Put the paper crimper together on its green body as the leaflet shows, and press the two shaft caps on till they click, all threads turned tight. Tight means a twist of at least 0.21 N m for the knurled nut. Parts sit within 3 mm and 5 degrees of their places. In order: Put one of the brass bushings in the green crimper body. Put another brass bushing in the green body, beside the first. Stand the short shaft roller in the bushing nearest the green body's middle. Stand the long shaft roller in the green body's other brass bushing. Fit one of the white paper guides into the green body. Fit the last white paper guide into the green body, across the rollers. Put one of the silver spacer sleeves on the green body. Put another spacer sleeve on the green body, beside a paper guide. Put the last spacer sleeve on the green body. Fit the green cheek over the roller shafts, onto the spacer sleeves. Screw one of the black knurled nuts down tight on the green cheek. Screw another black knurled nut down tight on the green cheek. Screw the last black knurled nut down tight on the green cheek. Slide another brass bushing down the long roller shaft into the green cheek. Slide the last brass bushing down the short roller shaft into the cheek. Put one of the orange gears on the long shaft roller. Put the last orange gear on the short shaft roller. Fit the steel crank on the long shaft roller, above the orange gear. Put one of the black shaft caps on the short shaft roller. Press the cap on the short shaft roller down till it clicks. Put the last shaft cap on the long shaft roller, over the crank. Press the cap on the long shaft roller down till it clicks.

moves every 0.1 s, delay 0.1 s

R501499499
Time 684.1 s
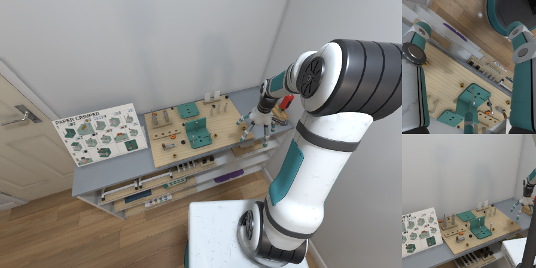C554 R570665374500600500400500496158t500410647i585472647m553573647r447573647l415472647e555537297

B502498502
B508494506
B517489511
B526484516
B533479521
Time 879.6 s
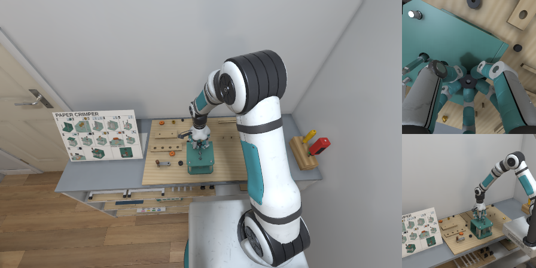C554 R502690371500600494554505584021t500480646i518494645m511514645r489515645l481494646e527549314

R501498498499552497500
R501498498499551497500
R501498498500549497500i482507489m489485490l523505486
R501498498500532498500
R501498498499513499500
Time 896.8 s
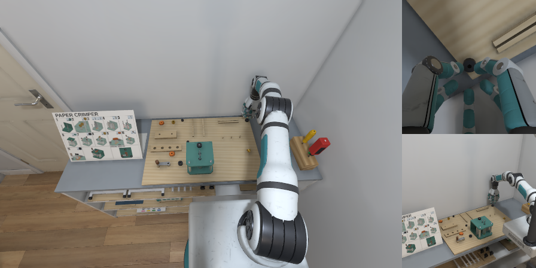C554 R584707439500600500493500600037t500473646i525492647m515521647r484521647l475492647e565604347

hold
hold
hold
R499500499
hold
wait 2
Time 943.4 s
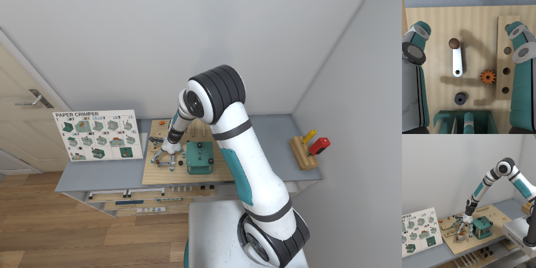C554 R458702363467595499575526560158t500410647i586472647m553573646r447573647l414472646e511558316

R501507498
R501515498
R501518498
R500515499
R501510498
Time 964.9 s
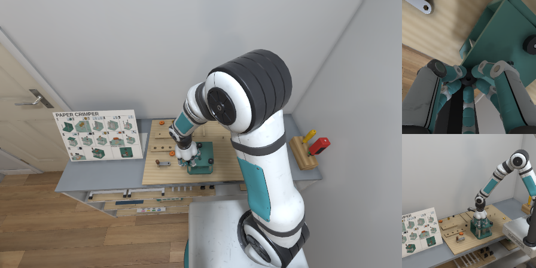C554 R488687346507600503596494473025t500480645i519494645m512517646r487517646l480493646e521542298

R501496499496447499500t500495501i504498501m504504500r498504501l495498500
R501498499497447499500i504499501
R501499499497447499500i503499501m502502500r499502501
R501499499496447499500t500499501
R501499499496447499500
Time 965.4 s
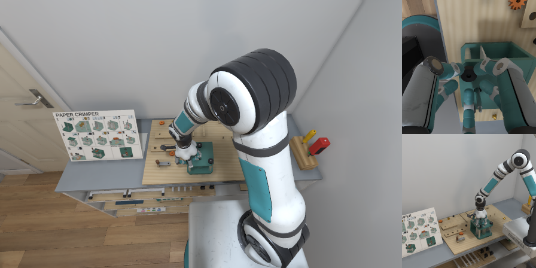C554 R488686346506600502575494566036t500475646i524492646m516521646r485521646l475492646e521541297

R501499499497447499500
R501499499497447499500
R501499499497447499500
R501499500497447499500
R501499500497447498500
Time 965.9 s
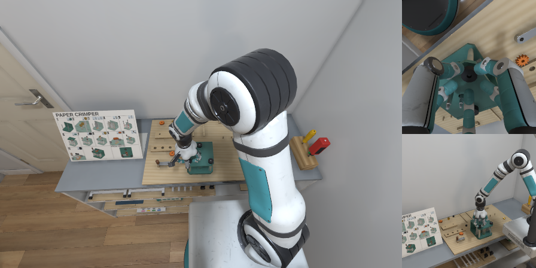C554 R488686346506600502485498599037t500474647i525492646m516521646r484521647l475492646e521541297

R501499499497447498500
R501499499496447499500
R501499499496447499500
R501499499497447499500
R501499499497447499500
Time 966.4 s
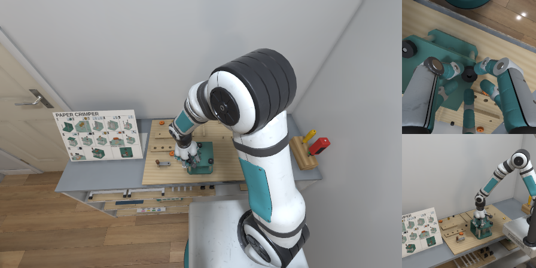C554 R488686347506600502409505542037t500474647i525492646m516521646r484521647l475492646e521541297

R501499499497447499500
R501499499497447498500
R502499499497447498500
R501499499497447499500
R501500499496447499500
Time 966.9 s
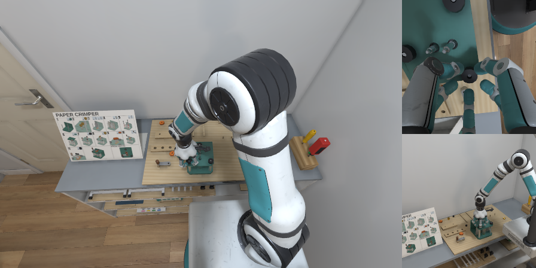C554 R488686347507600502416507447037t500474647i525492646m516521646r484521647l475492646e521541297

R501500499496447499500
R501502499497447499500
R501504499497447499500
R501506499497447499500
R501506500497447499500
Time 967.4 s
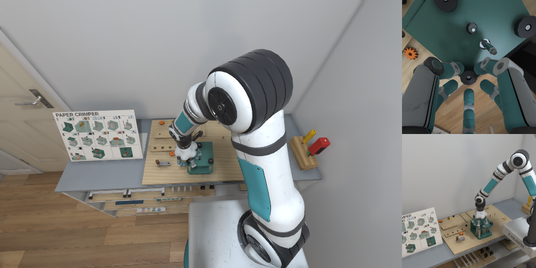C554 R488687346507600502499502400037t500474647i525492646m516521646r484521647l475492646e521542298

R501505499497453499500
R501503499498473500500
hold
hold
R502498499501503500500t500501500r501499500
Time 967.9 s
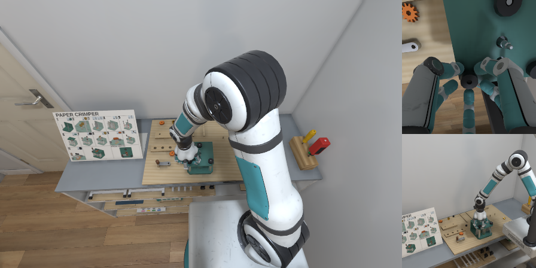C554 R488690346506600502550499413037t500474647i525492646m516521646r484521647l475492646e520543300

R501498499501506500500t500505500i497501500m498498500r503497500l503501500
R501499499501510500500t500505500i496501500m496495500r503496500l506502500
R501499499501516500500t500505500r503496500
R501499499502530501500t500505500i496501500r503495500
R501499499503544501500t500501500i496501500m497496500r503496500l504502500
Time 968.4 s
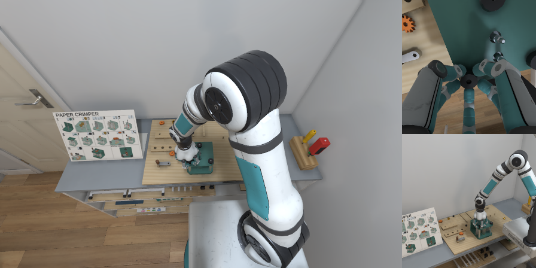C554 R488689346507600502531500405027t500479647i521493646m513517646r488518647l480493646e520543299

R501499499504551501500i496501500m500501500r500499499
R501500499504552501500t500504498i498501499m498498499r503495498l503501499
R501500499503553502500t500512494i489504493m492490493r508488492l512503493
R501499499503553502500t500517491i481507488m487483488r513481487l520505488
R501499499504553501500t500519490i478508486m486481486r514479485l522506486
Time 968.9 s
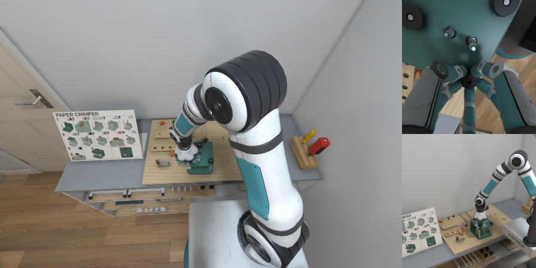C554 R488690346506600502441505420023t500481647i519493646m512516646r489516647l482495646e520543299

R501499499504552501500i479508487l522505486
R501499499503552502500
R501499499503553502500i480509487
R501499499504553501500
R501499499504553501500
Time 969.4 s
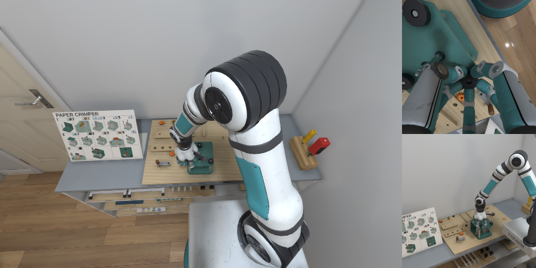C554 R488690346506600502400506505022t500481647i518493645m511515646r489516646l482495646e520543299

R501498499504553501500
R501498499504552501500
R501499499504552502500
R501499499504553502500
R501498500504553501500i481508489m488481487
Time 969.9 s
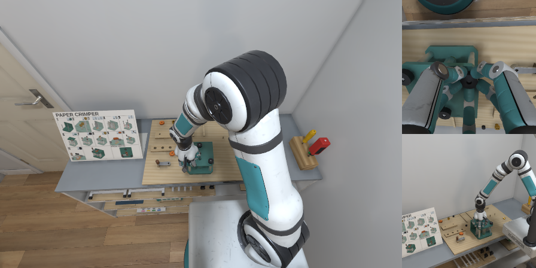C554 R488690346506600502449501586022t500482647i517494645m511516646r489516647l482495646e520543299

R501498500504553501500
R501499500504553501500
R501499500504552501500
R501499499504552501500
R502499499504553501500
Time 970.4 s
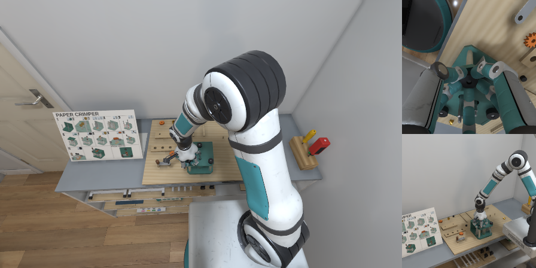C554 R488690346506600502543495590022t500482646i518494645m511516646r489516647l482495646e519543300

R502499500504553501500i482508489m488480486r515478484l523504486
R502499500504553501500
R502499499504553501500
R502499499504552501500
R502499499503552500500
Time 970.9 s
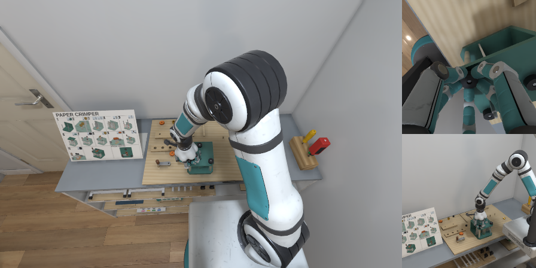C554 R488690346506600502600494503022t500482646i518494645m512516646r489516647l482494646e520543299

R502499499503553500500
R502499499503543500500
R502499499502522500500
hold
hold
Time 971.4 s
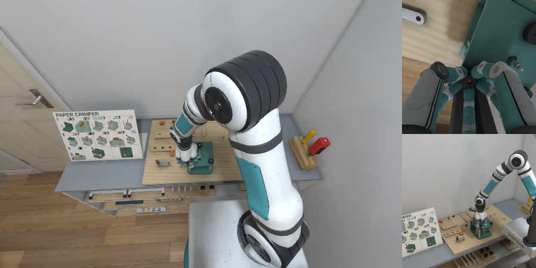C554 R488690346506600502585496447022t500482646i518494645m512516646r489516647l483494646e520543300

Rt500514493i485507491m489483489r512483488l518504490
R502498499500497499500t500505497i494503497m496493496r505493496l507502496
R502495499500493499500t500499500i501500500m501500500r499500500l500499500
R502492499499487499500
R501490499498471499500m500501500r500501500l500500499
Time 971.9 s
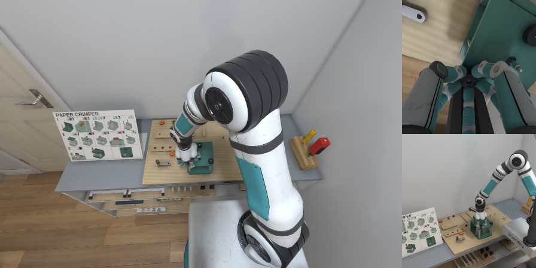C554 R489689346506600503588496453025t500480647i519494646m512517647r487516648l481493647e520542299

R501491499497455499500t500500499i501500500m500501500l500501499
R501494499497448499500t500497500i503499500m502503500r499503500l497500500
R501497499497447498500t500493500i507497501m504505500r497505500l494498501
R501498499497447498500i505498501m503504500r497504499
R501499499496447499500
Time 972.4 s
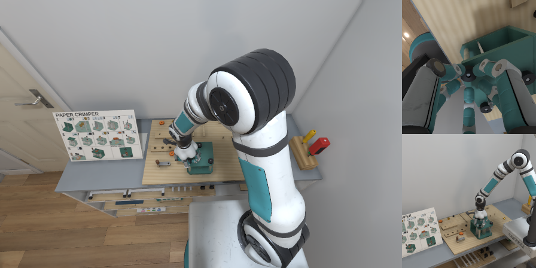C554 R488686346507600503593493535033t500476647i523493646m515520646r486520647l478493646e521541297

R501499499496447499500
R501499499496447499500l499500500
R501499499497447499500
R501499500497447499500
R501499499497447498500
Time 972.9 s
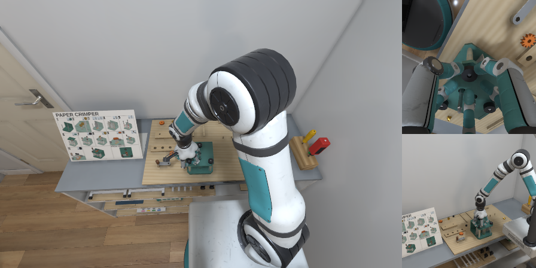C554 R488686346506600503521496598037t500474647i525492647m516521646r485521647l475492647e521541297

R501499499497447498500
R501499499496447499500
R501499499496447499500
R501499499497447499500
R501499499497447499500
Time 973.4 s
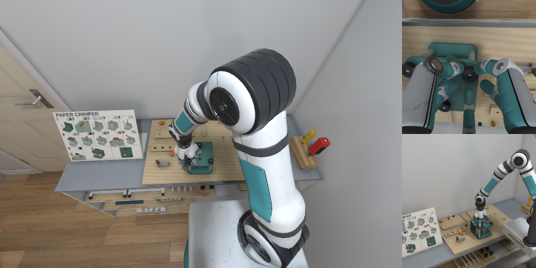C554 R488686346506600502430503571037t500474647i525492647m516521646r485521647l475492647e521541297

R501499499497447498500
R501499499497447498500
R501499499496447499500
R501499499496447499500
R501499500497447499500
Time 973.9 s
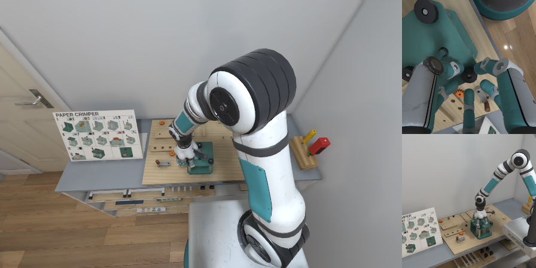C554 R488686346506600502402507480037t500474647i525492647m516521646r485521647l475492647e521541297

R501499499497447499500
R501500499497447498500
R501500499497447498500
R501502499497447499500
R501505499496447499500
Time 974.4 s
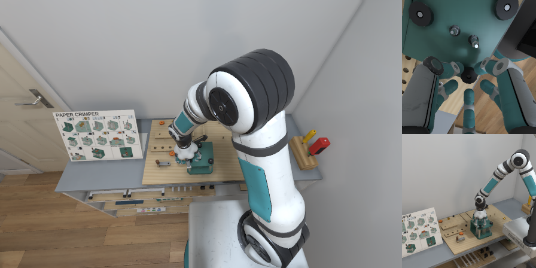C554 R488687346507600503473504404037t500474647i525492647m516521646r485521647l475492647e521541298

R501507499496447499500
R501506500497447499500
R501504499498457499500
R502502498499477500500
hold
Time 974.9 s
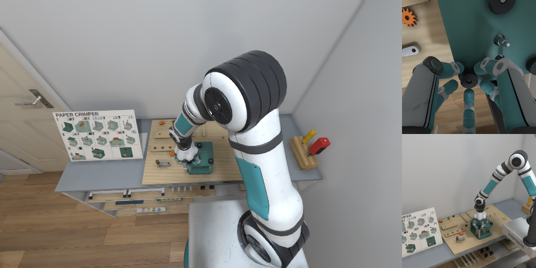C554 R488690346507600503548499413037t500474647i525492647m516521646r485521647l475492647e520543299

hold
hold
R500499500500503500500t500503500i497501500m498498500r502498500l503501500
R500499500500507500500t500505500i495501500m497496500r503496500l505502500
R501499499501510500500t500505500
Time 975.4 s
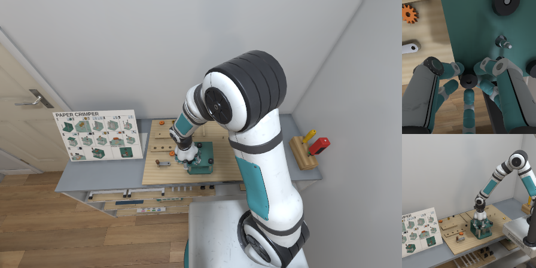C554 R488690347506600502548499412034t500475647i524492647m515520647r485520647l476492647e520543299

R501499499501515500500t500505500i495502500m497496500r503496500l505502500
R501499499502530501500t500505500i495502500m497496500r503496500l505502500
R501499499503545501500t500501499i498501499m499498499r501498499l502500499
R501499499503551501500t500507496i489504494m493491494r506490494l511503494
R501500499504552501500t500513492i481507488m488485488r511483488l519505488
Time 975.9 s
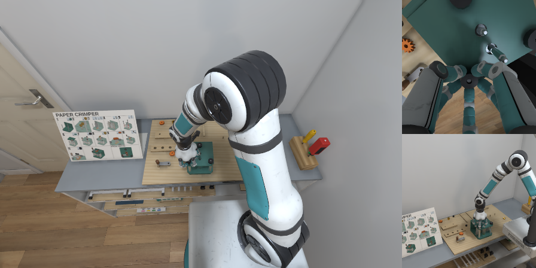C554 R488690346507600502486503401024t500480646i519493647m513516646r488516646l481494647e519543300

R501499499504553502500t500516491i478509485m485482486r513481486l523507486
R501498499504553502500l522507486
R501498499504553501500i479508486
R501498499503552501500m486484488
R501498499503552502500r514483487
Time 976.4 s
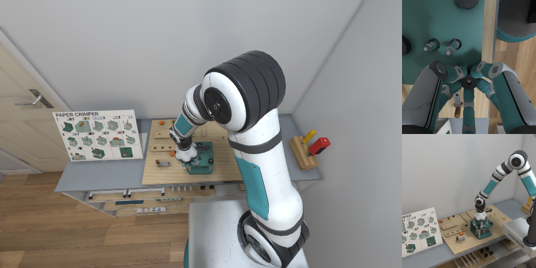C554 R488690346507600502414507449022t500481646i517493646m512515645r488515646l482494646e519543299

R501498499504553501500
R501498499504553501500
R501498499504553501500
R501498499504553501500
R501498500504552501500i481508488l522506486
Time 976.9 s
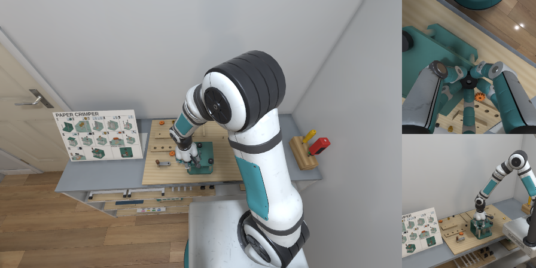C554 R489690346507600502410505544022t500481646i517493645m512515645r489516646l482494646e519543300

R501498500504552501500
R501498500504553501500
R501498500504553501500
R501498500504553501500
R501498499504553501500
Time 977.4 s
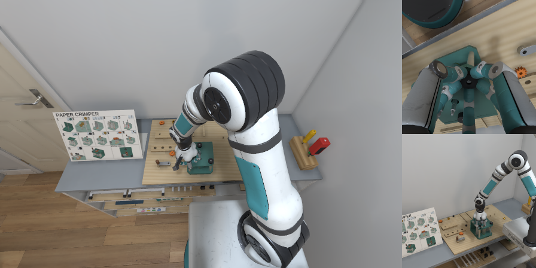C554 R488690346507600502496498600022t500482645i517494645m512515645r488516646l482494646e519543300

R501498499504552501500m486485488r514482486l523507485
R501498500504552501500
R502498500504553501500
R502498499504553501500
R502498499504553501500r515481485
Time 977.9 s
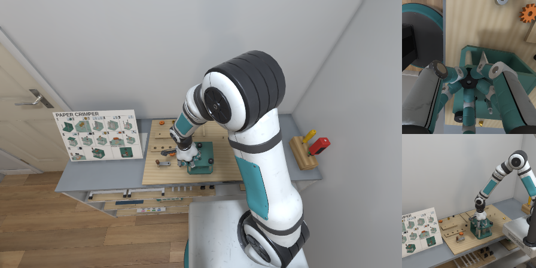C554 R488690346506600502575494566022t500482645i517494645m511516645r488516646l482494646e520543300

R502498499504552500500
R502498499504552500500
R502498499503553501500
R502498499503553501500
R502498499503543500500m485483487l522507486
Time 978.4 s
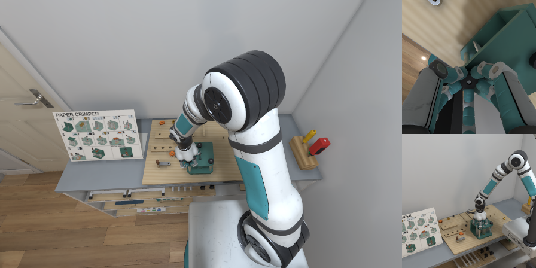C554 R488690346506600502596495474022t500482645i517494645m511516646r488516646l482494646e520543300

R502498499502522500500
hold
hold
Rt500511494i485506491m488486490r513485488l518506489
R501497498500497499500t500504498i494502497m495495497r505494496l507502496
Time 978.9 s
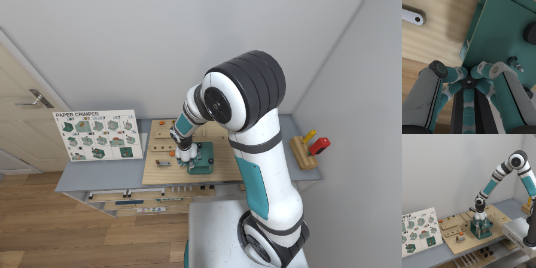C554 R488690347506600502585496447022t500482645i517494645m511516646r488516646l482494646e520543300

R501495498500493499500t500499500i501500500m500501500r499500500l500500501
R502492499499487499500l499500500
R501489499498471499500m500500499r500501499
R501490499497455499500t500500499i500500499m501501500r500501500l500501499
R501494499497448499500t500497500i503499500m502503500r498503500l497499499
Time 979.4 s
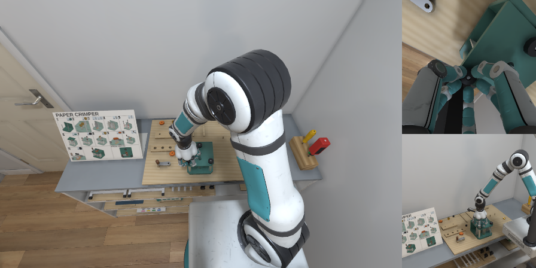C554 R488687347507600502599494487025t500481645i519494645m512517646r487517646l481494646e521541298

R501497499496447499500t500494501i506498501m503504501r497504501l495498501
R501498499496447499500
R501499499497447499500t500496501m502502500l497499500
R501499499497447499500l498499500
R501499499496447498500m501501500r500501500
